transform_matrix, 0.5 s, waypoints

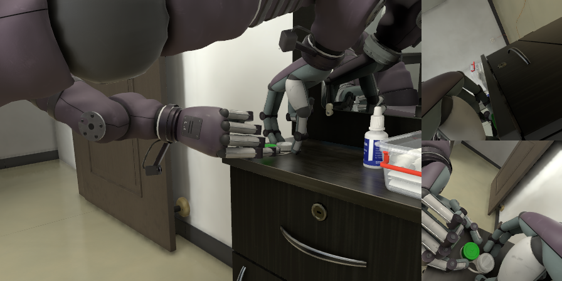R 702 -430 640, -2 5 -100, 52 85 3, 37, tips 15 15 140, 23 68 140, 6 68 141, -9 32 70, -22 32 63. L 672 -405 635, 78 -59 -21, 60 80 -2, 17, tips 15 -18 139, 15 -66 141, 7 -35 80, -9 -32 70, -22 -31 62. Camera 92 -680 789, 81 54 -21, 55 -84 -4
right matrix: -0.852 0.523 -0.023 0.702 0.522 0.852 0.046 -0.430 0.044 0.027 -0.999 0.640; gripper: 0.037; thumb: 0.015 0.015 0.140; index: 0.023 0.068 0.140; middle: 0.006 0.068 0.141; ring: -0.009 0.032 0.070; little: -0.022 0.032 0.063
left matrix: -0.175 0.598 0.782 0.672 0.108 0.802 -0.588 -0.405 -0.979 -0.019 -0.205 0.635; gripper: 0.017; thumb: 0.015 -0.018 0.139; index: 0.015 -0.066 0.141; middle: 0.007 -0.035 0.080; ring: -0.009 -0.032 0.070; little: -0.022 -0.031 0.062

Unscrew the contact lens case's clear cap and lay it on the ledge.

right matrix: -0.896 0.443 -0.044 0.703 0.443 0.897 0.007 -0.427 0.042 -0.014 -0.999 0.640; gripper: 0.010; thumb: 0.015 0.025 0.140; index: 0.023 0.060 0.140; middle: 0.006 0.060 0.141; ring: -0.009 0.033 0.070
left matrix: -0.175 0.598 0.782 0.672 0.107 0.801 -0.588 -0.405 -0.979 -0.020 -0.205 0.635; thumb: 0.015 -0.019 0.139
